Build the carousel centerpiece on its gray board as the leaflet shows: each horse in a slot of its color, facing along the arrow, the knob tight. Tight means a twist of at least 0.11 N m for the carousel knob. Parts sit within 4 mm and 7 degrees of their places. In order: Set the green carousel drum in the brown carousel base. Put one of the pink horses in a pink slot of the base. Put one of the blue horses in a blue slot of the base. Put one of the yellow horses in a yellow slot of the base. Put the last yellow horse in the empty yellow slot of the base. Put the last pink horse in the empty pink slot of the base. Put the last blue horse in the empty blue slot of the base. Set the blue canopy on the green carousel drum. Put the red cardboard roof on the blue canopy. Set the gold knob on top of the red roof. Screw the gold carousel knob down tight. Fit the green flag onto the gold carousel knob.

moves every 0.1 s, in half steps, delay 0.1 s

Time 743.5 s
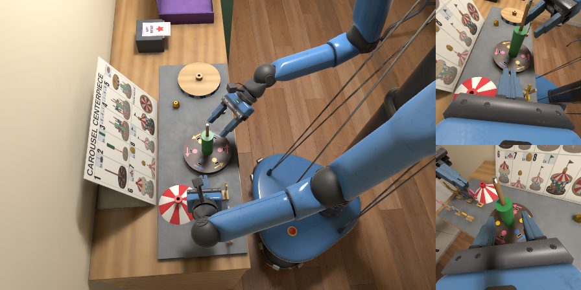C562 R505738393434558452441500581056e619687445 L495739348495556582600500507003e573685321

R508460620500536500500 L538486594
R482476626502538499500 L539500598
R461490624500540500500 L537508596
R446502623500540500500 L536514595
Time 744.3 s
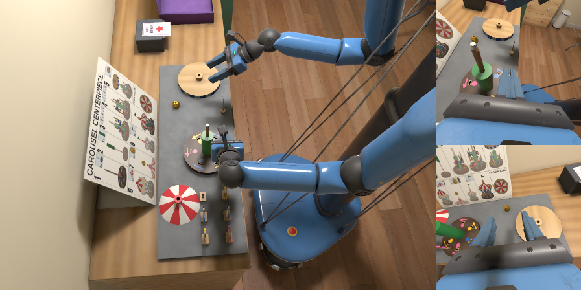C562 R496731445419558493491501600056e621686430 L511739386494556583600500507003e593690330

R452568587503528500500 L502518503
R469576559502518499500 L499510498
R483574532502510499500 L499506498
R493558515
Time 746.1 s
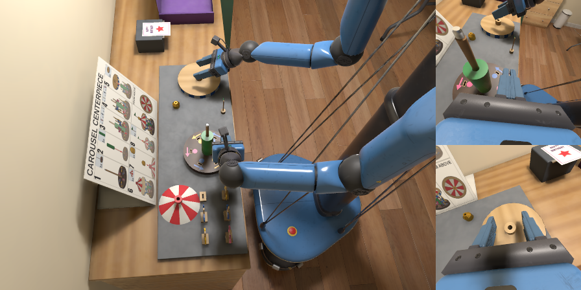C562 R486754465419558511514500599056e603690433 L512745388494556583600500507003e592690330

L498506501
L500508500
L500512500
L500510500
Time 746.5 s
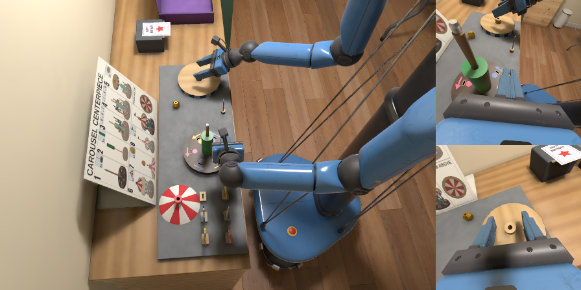C562 R486754465419558511514500599056e603690433 L512746388494556583600500507003e591690331

L500504500
L500502500
hold
hold
L500502500499500498513
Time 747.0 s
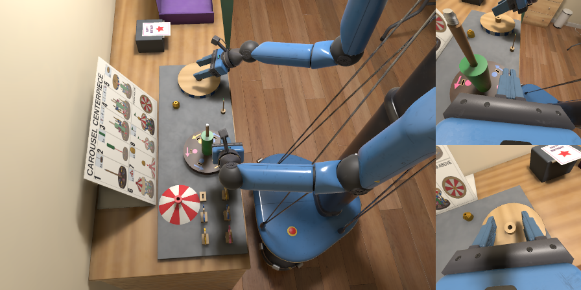C562 R486754465419558511514500599056e603690433 L512748388494556583600500507003e591690331

hold
L500502500500500500500
R500500500
L502496496
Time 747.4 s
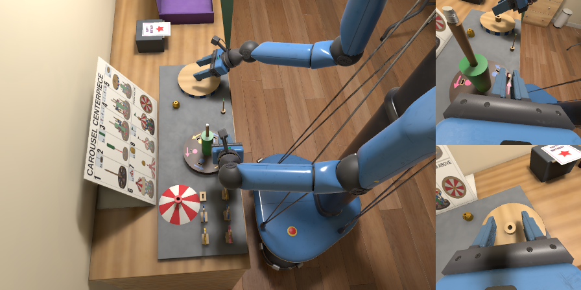C562 R486754465419558511514500599056e603690433 L511748388494556583600500507016e590690331

L502490486
L503480470500500500528
L503470453
L505464432
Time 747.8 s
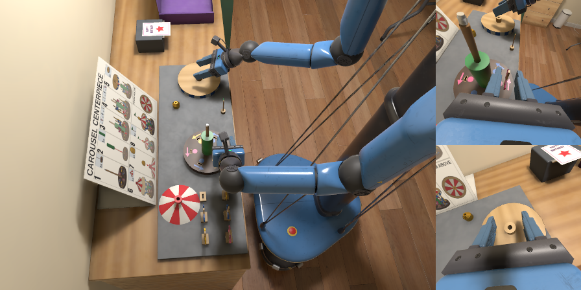C562 R486754465419558511514500599056e603690433 L512745383494556583600500507037e592690330

L510462414
L511466403
L510472397
L501476396
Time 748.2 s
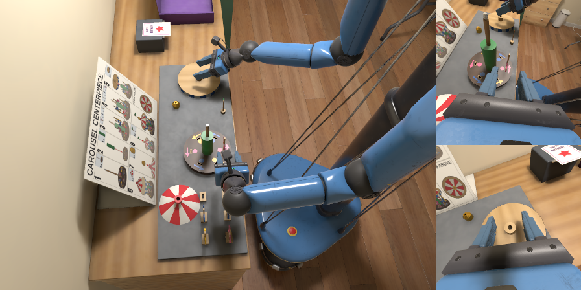C562 R486754465419558511514500599056e603690433 L514737363494556583600500508044e595690328

L483478398
L463478404
L443480411
L435490421
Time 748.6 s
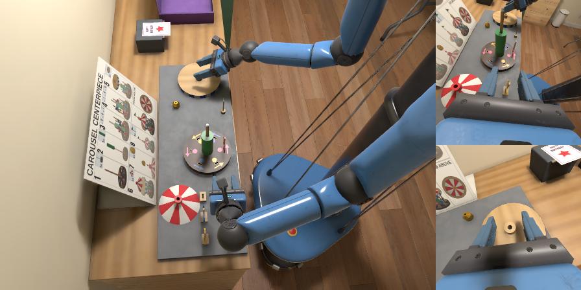C562 R486754465419558511514500599056e603690433 L508732341494556583600500508044e588689324

L436508432
L451526449
L472540471
L488542487
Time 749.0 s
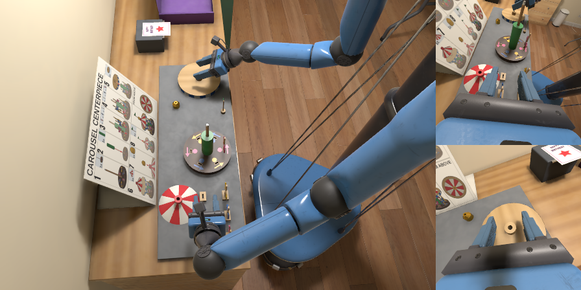C562 R485754465419558511514500599056e603690433 L496735328494555583600500507044e570683314

L498534497
L500522500
L500510500
L500502500
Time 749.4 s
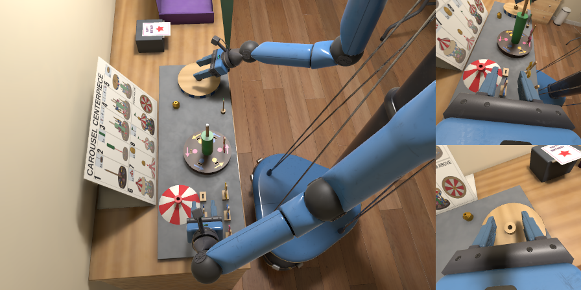C562 R486754465419558511514500599056e603690433 L495742327494556583600500507044e566681311

hold
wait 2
L500510500
L500520500500500500472
L500526500
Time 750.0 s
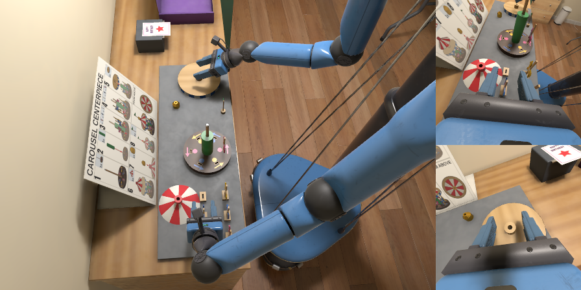C562 R486754465419558511514500599056e603690433 L495743327494556583600500507044e566681311

L502528499
L502522499
L500514500
hold
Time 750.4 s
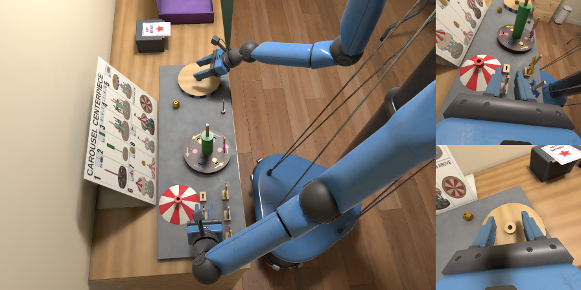C562 R486754465419558511514500599056e603690433 L495749327494556583600500507022e563679310

L500502500
L500500500500500500484
hold
hold
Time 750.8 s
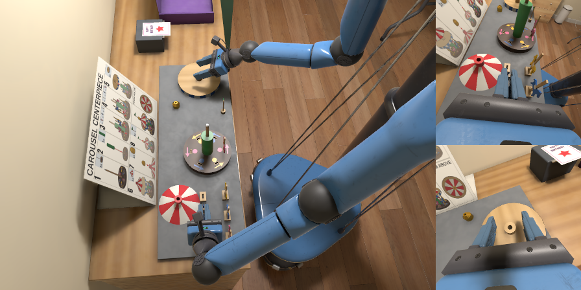C562 R486754465419558511514500599056e603690433 L495750327494556583600500507004e562679309

hold
hold
hold
L500490500
L501480502498500501500
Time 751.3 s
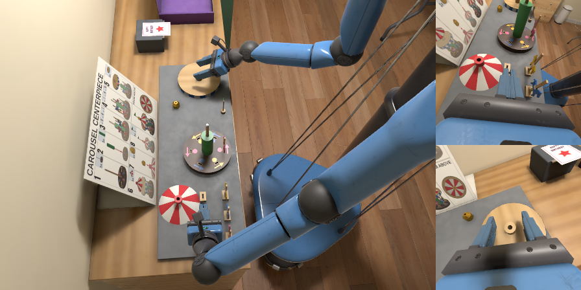C562 R486754465419558511514500599056e603690433 L495749327494556583600500507003e562679309

L497470507495502511500
L493462517492502523500
L487450547492500540500
L479438577497496551500
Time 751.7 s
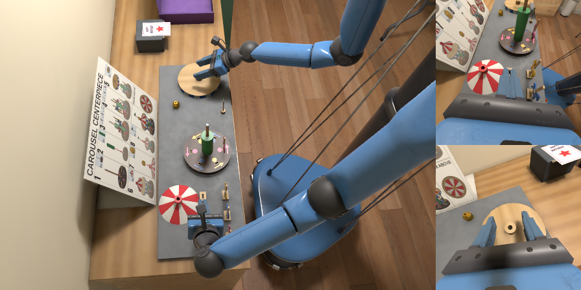C562 R485754465419558511514500599056e603690433 L494742330487559580599513506003e569683313

L474434590508486556500
L474436590520476555500
L476438584531468549500
L480438581538462542500
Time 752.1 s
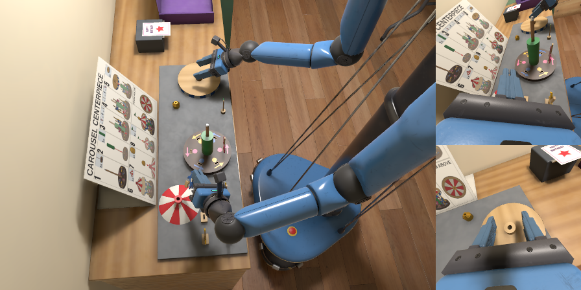C562 R486754465419558511514500599056e603690433 L489728350457541580585549521003e587689324

L489436584541458532500
L500432589542456524500
L512430592542460514500
L523436590540464504500
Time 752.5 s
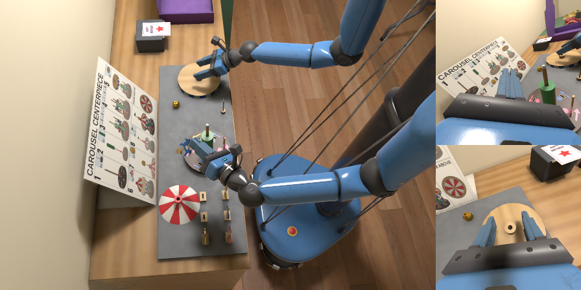C562 R486754465419558511514500599056e603690433 L487713369428506569561553559003e605691329

L525454573533474494500
L527470557525484487500
L525474551521488485500
L525492556518488477500
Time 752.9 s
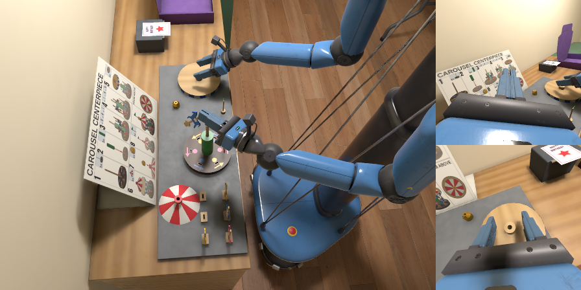C562 R486754465419558511514500599056e603690433 L493703384416496555551534579003e615690325

L530518562514490465500
L527548555510490456500
L521576539504488450500
L519600526497488445500
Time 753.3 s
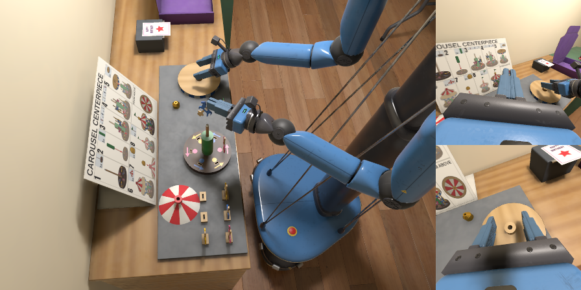C562 R486754465419558511514500599056e603690433 L499710396413516547549511586003e614690321

L514614512492490444500
L508612504489492454500
L506596501488494467500
L504572499490496480500
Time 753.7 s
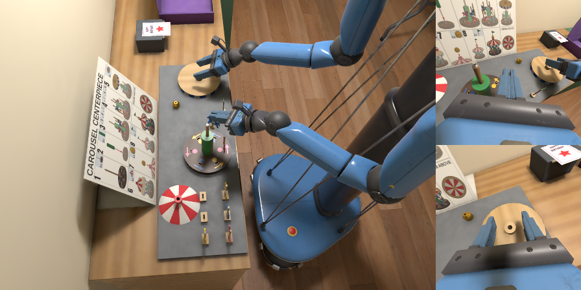C562 R486754465419558511514500599056e603690433 L501733398422549539545500590003e608690325

L502544499496498491500
L502524499498500497500
L500512497
hold
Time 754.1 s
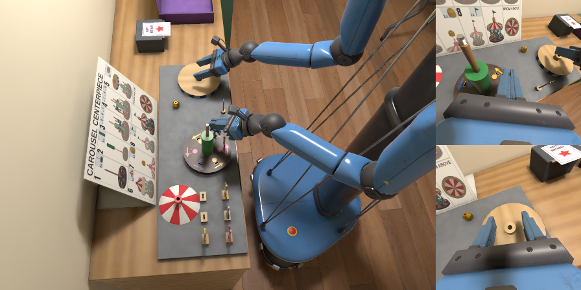C562 R486754465419558511514500599056e603690433 L502743398425556536544500590003e605691327

L500500500
hold
L498500501
hold
L500500500
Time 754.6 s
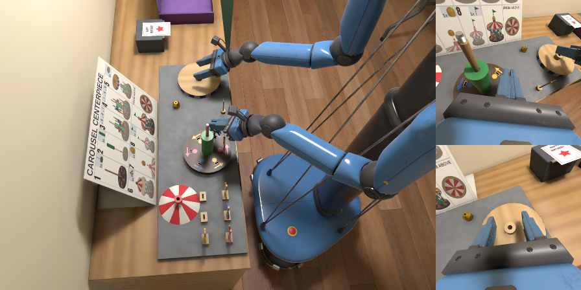C562 R486754465419558511514500599056e603690433 L501743398425556536544500590003e605691327

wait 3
L500502500
L500504500
L500506500
L500506500
